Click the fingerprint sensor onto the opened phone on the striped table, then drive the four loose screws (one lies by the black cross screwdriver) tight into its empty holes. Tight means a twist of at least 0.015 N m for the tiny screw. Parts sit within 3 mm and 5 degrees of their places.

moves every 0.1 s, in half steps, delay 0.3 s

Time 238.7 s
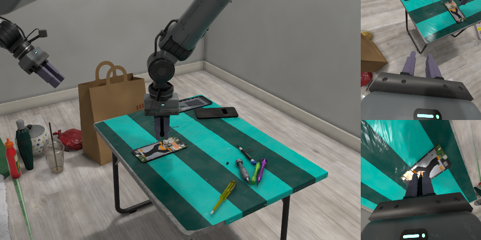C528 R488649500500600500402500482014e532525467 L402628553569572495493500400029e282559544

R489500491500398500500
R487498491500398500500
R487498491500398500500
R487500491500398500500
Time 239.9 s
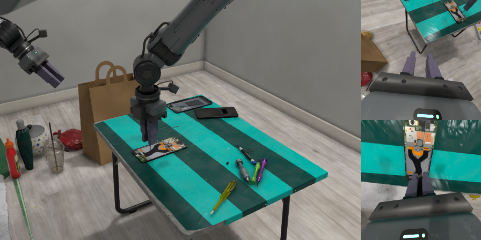C528 R480648494500600500583500444014e532527467 L402628553569572495493500400029e282559544

R487500491500398500500
R487500491500398500500
R489500491500406500500
R489502493500416500500
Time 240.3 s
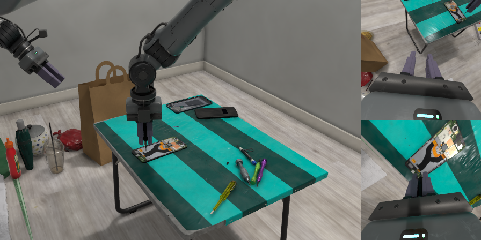C528 R477648492500600500598500519014e532528467 L402628553569572495493500400029e282559544

R492506494500436500500
R494508495500458500500
R498508499500478500500
R500506500
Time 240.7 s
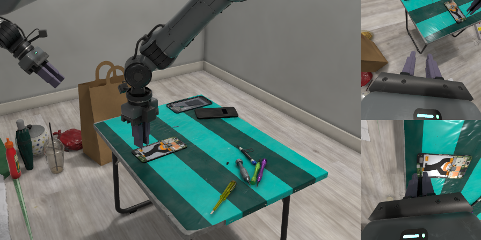C528 R474648490500600500561500579014e531529466 L402628553569572495493500400029e282559544

hold
hold
hold
hold
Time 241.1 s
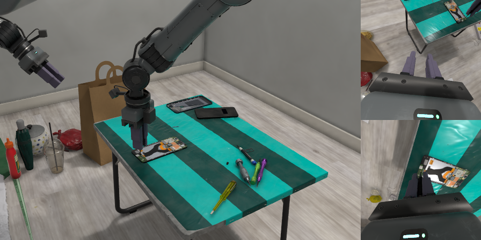C528 R473650490500600500544500590014e531531466 L402628553569572495493500400029e282559544

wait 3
R502502499
R504502501500502500500
R502502501
R500504500
R500506500
R500506500
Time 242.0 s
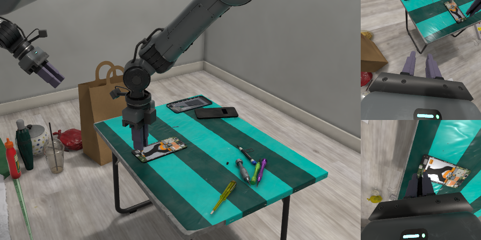C528 R474650490500600500545500589014e531531466 L402628553569572495493500400029e282559544

hold
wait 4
R500500500
R498498501
hold
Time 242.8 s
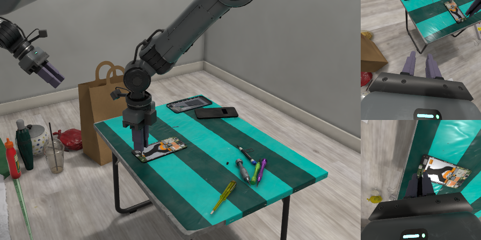C528 R474651490500600500545500589014e531532465 L402628553569572495493500400029e282559544

R498498499
hold
R500500500
R502502501
R501506502
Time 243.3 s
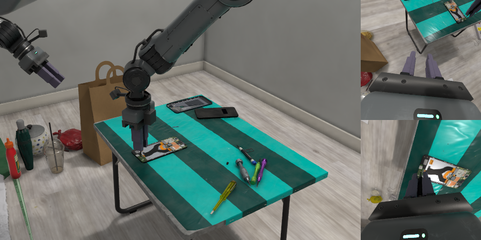C528 R474651490500600500545500589014e531532465 L402628553569572495493500400029e282559544

hold
hold
hold
hold
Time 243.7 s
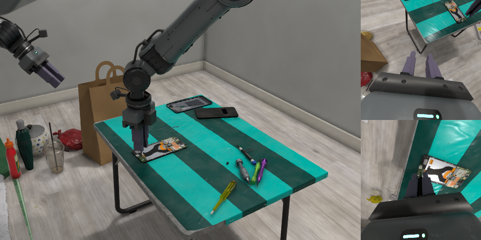C528 R474651490500600500545500589014e531532465 L403628553569572495493500400029e282559544

hold
R500506500
R500508500500502500500
R500510500500514500500
R500510500500528500500
R500510500500540500500
R500510500500550500500e496508489
R500510500500566500500e495510485
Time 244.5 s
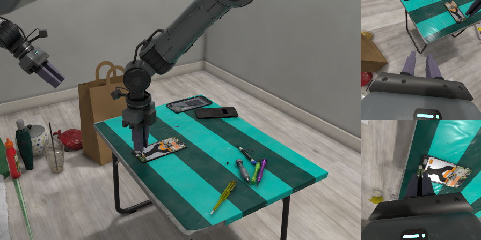C528 R474651490500600500549500587014e531532465 L403628553569572495493500400029e282559544

R500510500500584500500
R500510500500600500500
R500510500500610500500
R500510500499614498500
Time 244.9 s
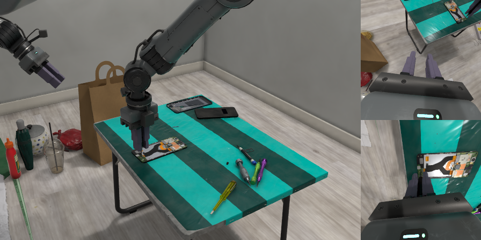C528 R474651490500600500578500562014e530532464 L403628553569572495493500400029e282559544

R500510500499616498500
R500510500500616500500
R500510500500612500500
R500510500499600498500
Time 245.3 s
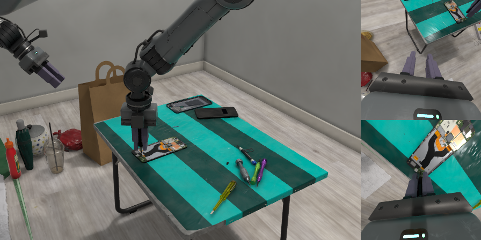C528 R474651490500600500599500487014e530533462 L403628553569572495493500400029e282559544

R502510499499582498500
R502510499500548500500
hold
hold
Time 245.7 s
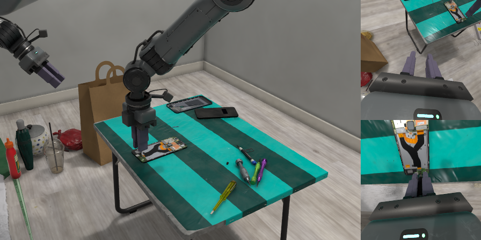C528 R474651490500600500557500418014e529533461 L403628553569572495493500400029e282559544

hold
hold
R502510499499524498500
R502510499499550498500
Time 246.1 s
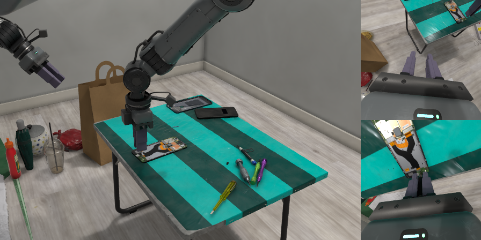C528 R474651490499600500539500408014e529533460 L402628553569572495493500400029e282559544

R502510499500576500500
R502510499500596500500e491510478
R502510499499606498500
R502510499499608498500
